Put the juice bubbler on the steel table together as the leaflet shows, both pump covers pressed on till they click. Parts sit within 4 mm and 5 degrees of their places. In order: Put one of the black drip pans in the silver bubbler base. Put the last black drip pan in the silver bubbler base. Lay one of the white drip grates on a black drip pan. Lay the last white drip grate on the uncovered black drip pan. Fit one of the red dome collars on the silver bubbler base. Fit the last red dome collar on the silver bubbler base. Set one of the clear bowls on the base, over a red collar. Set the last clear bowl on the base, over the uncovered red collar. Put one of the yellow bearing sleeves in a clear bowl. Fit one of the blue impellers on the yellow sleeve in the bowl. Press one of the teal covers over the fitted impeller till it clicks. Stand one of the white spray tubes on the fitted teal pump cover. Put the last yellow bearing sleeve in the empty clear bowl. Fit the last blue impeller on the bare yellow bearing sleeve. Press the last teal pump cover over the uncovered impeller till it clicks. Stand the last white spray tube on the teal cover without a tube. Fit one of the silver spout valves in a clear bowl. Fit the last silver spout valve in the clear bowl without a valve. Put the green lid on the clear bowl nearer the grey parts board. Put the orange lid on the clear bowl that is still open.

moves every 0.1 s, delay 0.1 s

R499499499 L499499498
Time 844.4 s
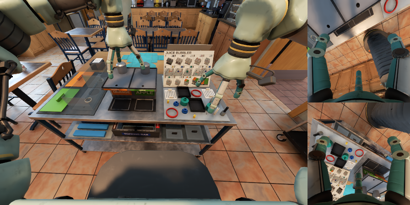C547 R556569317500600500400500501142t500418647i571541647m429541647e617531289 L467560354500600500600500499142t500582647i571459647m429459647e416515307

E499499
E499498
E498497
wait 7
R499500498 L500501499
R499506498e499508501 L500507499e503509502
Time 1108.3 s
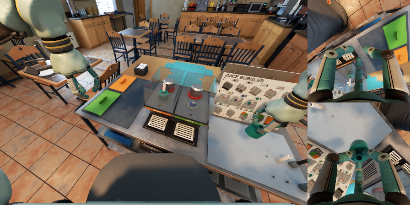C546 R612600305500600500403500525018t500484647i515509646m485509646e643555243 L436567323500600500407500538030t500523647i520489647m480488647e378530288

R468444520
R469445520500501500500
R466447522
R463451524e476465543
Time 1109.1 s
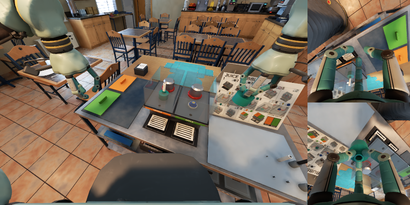C546 R587566322500600500404500527018t500484647i515509646m485509646e630535274 L436567322500600500407500538030t500523647i520489647m480488647e378530288

R446495536t500508496i490495495m509493495
R446500536501501500500
R449508534t500509496i489494494m511492494
R453519531t500510496i488493494
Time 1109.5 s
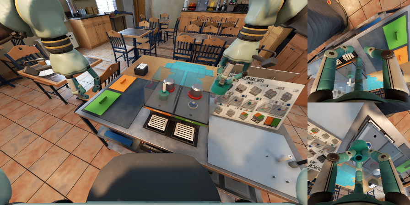C546 R568564335500600500404500528018t500484647i515509646m484509646e616530290 L436567322500600500407500538030t500523647i520489647m480488647e378530288

R467534521t500511495i487492493m513491493
R482546511
R495549503
R500544499m513492493
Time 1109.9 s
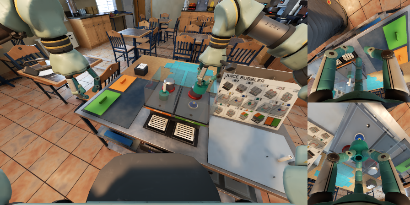C546 R555574344501600500404501528018t500484647i514509646m484509646e606537301 L436567322500600500407500538030t500523647i520489647m480488647e379530287

R501534498
R500525498
R500514499t500508497i491495496m509494496
hold
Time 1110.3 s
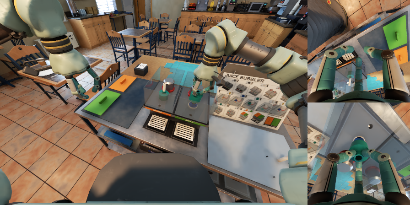C546 R554588345500600500404500528018t500484647i514509646m485509646e608547302 L436567322500600500407500538030t500523647i520489647m480488647e378530288

hold
Rm509494495
hold
hold
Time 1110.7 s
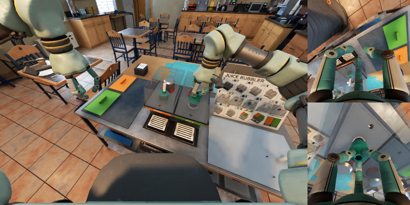C546 R554590345500600500404500528018t500484647i515509646m484509646e608548302 L436567322500600500407500538030t500523647i520489647m480488647e378530288

hold
hold
R501499499
hold
hold
hold
hold
R500499498
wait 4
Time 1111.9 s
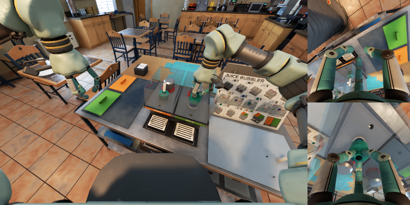C546 R555590345500600500404500528018t500483647i515509646m484509646e608548302 L436567322500600500407500538030t500523647i520489647m480488647e378530288

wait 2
R500500499
R500502498
R500504498500501499500
R500505498
R500506498499500499500
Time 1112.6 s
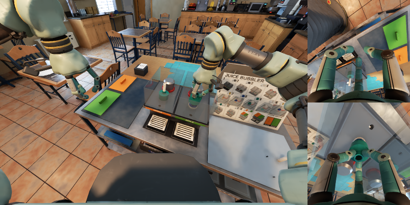C546 R555591344501600500404501529018t500483647i515509646m484509646e608548302 L436567322500600500407500538030t500523647i520489647m480488647e378530288

R500506498
R500506498499500499500
R500505498
R499505498500500499500
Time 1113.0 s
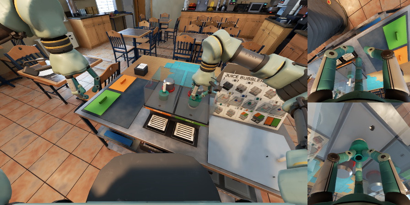C546 R555594344502600499404502529018t500483647i515509646m484509646e608550302 L436567322500600500407500538030t500523647i520489647m480488647e378530288

R499505498
R500506498
R500506498
R500506499
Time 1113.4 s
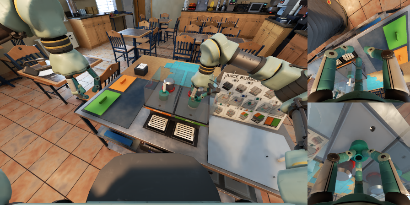C546 R554596344502600499404503528018t500483647i515509646m484509646e608551302 L436567322500600500407500538030t500523647i520489647m480488647e378530288

R500506499
R500506499
R500505499
hold
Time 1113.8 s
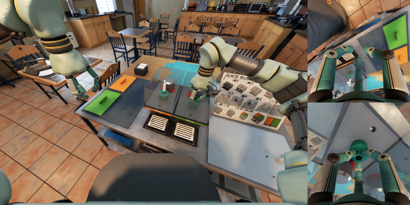C546 R554599344502600499404502529018t500483647i515509646m485509646e608553302 L436567322500600500407500538030t500523647i520489647m480488647e378530288

Rt500509496i490494495m510494495
R500499499t500510495i488493494m511493494
hold
hold
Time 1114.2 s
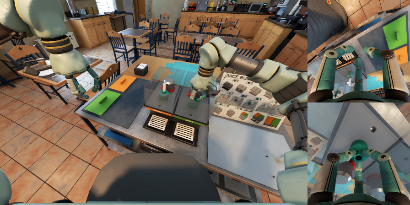C546 R554599344502600499404503529018t500484647i515509646m485509646e608553303 L436567322500600500407500538030t500523647i520489647m480488647e378530288

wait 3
R500500499t500508496i491495495m508495496
R500502499
R500505499
R501507499t500509496i490495495m510494495
R501509499t500511495i488494494m512493494
